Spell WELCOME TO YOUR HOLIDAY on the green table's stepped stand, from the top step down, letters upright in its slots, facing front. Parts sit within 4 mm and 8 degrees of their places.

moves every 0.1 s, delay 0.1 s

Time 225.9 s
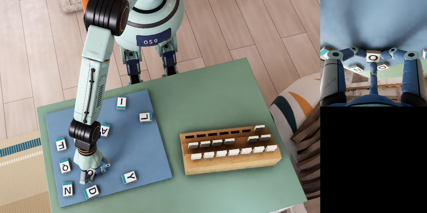C566 R439816327492595470572484433029t500474633i520514633m485509630e464699408

hold
R500497500
R500493500
R500486500i496492497
R502481501501498501500
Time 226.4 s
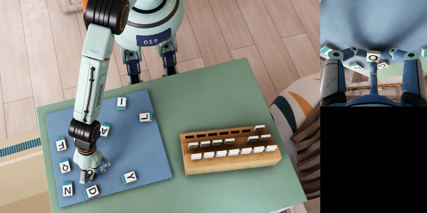C566 R439813326492595470572484433029t500475633i520515633m485509630e464697409

R514477504503490506500
R528475507505481511500
R539475509506475514500
R545475511507471516500
R548476512507470516500
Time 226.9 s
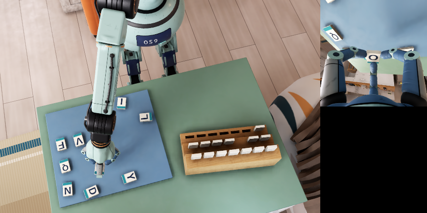C566 R454799331483595473593506463029t500474633i520514633m485509630e477684414

R550478513506470516500
R551482514505471516500
R553484514505470515500
R552486514505470515500t500505497i496492496
R553488514504470515500
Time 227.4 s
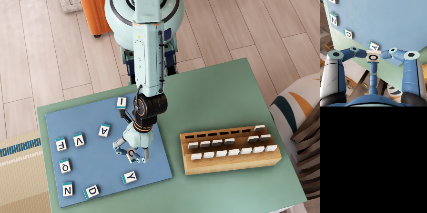C566 R482789339472590468591536521029t500474633i520514633m485509630e494673423

R554490515504469515500
R554492515503469515500
R554493515502470514500
R554495515501470514500
R554497515501469514500
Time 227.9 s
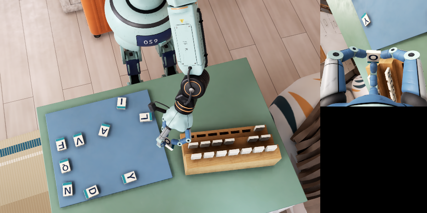C566 R512784347469583453550556566029t500474633i521514633m485509630e509668431

R554500516500469513500
R554502516499469513500
R554504515499469513500
R553506515499468514500
R552508515498469513500
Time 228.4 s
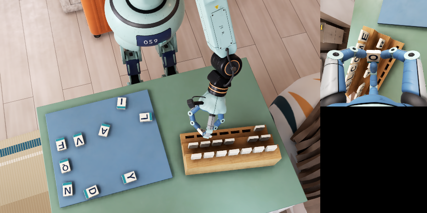C566 R542785356481575437489562578029t500474633i521514633m485509630e522669437

R553511515497468513500
R552514514496468513500
R549517513496469512500i497492497
R547520513496469511500
R539521511496473510500
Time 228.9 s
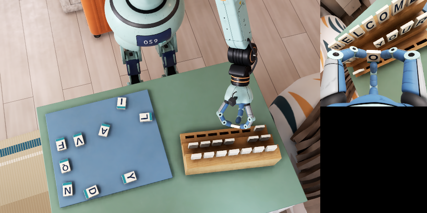C566 R570794364505569427434557549030t500474633i521513633m485509630e534675438

R529520507497479508500
R516519500498488504500
R506519494
R500512494
hold
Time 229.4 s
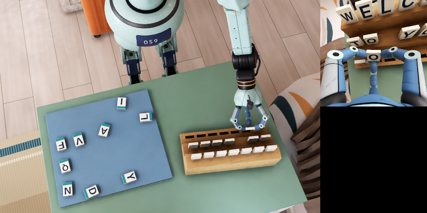C566 R579803364514567427421552533030t500474633i522513634m485509630e540683435

hold
hold
R500507500502499499500
R500513500503499499500
R498511498501499500500
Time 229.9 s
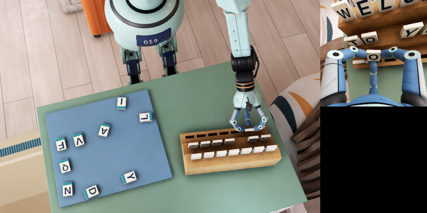C566 R579806364516569429422552533030t500474633i522513634m485509630e540685434

R497506498497499500500
R497504501489500500500
R498504506481500500500
R500504509482498502500
R500504509487497504500
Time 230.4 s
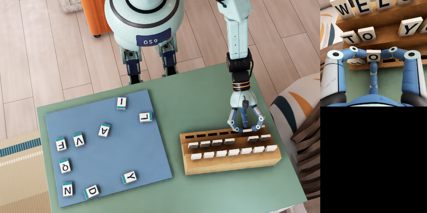C566 R578808365516552416421557520030t500474633i522513634m485509630e546692433

R500502506493498503500
hold
hold
hold
R500502503504500505500
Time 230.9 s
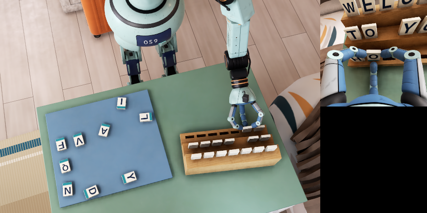C566 R578808367517547414419556515030t500474633i522513634m485509630e548695433

R500503506509500509500
R501502504511500509500
R502502501510500509500t500504498i496495497
R502502500507500506500t500501499i498498499
R501501500505500504500t500499500i501501500m499501500
